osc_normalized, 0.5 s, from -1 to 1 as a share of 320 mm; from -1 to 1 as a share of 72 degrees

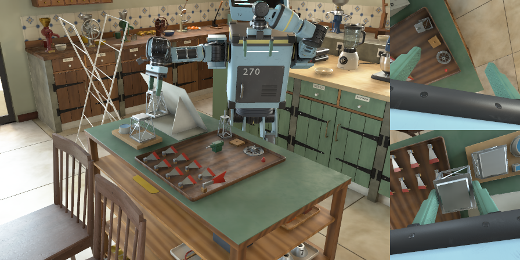R 515 -555 1163, 21 -13 -97, -77 -63 -8, 55. L 361 -65 1306, 0 0 -100, 0 100 0, 110. Base. Camera 2186 -344 1692, -92 -1 -40, -1 100 -1

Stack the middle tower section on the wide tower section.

[-0.151, -0.227, -0.045, -0.045, 0.032, 0.013, 0.17, 0.000, 0.000, 0.000, 0.000, 0.000, 0.000, -1.00, 0.000, 0.000, 0.000]
